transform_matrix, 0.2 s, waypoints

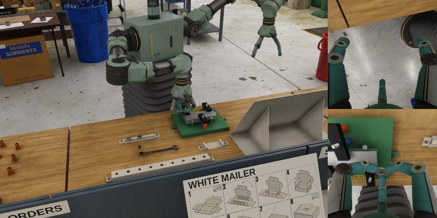R 409 -107 81, 0 0 -100, -76 -65 1, 17, tips 0 -19 132, 14 8 132, -14 8 132. L 376 477 234, 0 0 -100, 0 -100 0, 142, tips 0 82 147, 71 -41 147, -71 -41 147. Base. Camera 1321 -791 788, -72 46 -52, 56 83 -3
right matrix: 0.646 -0.764 -0.004 0.409 -0.764 -0.646 -0.003 -0.107 0.000 0.005 -1.000 0.081; gripper: 0.017; thumb: 0.000 -0.019 0.132; index: 0.014 0.008 0.132; middle: -0.014 0.008 0.132
left matrix: 1.000 0.000 -0.002 0.376 0.000 -1.000 -0.001 0.477 -0.002 0.001 -1.000 0.234; gripper: 0.142; thumb: 0.000 0.082 0.147; index: 0.071 -0.041 0.147; middle: -0.071 -0.041 0.147
base: 0.000 0.000 0.000

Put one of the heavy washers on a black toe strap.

right matrix: 0.646 -0.764 -0.003 0.412 -0.764 -0.646 0.001 -0.043 -0.003 0.002 -1.000 0.098; gripper: 0.003; thumb: 0.000 -0.017 0.131; index: 0.011 0.007 0.131; middle: -0.011 0.006 0.131
left matrix: 1.000 0.000 -0.001 0.376 0.000 -1.000 0.000 0.477 -0.001 0.000 -1.000 0.234
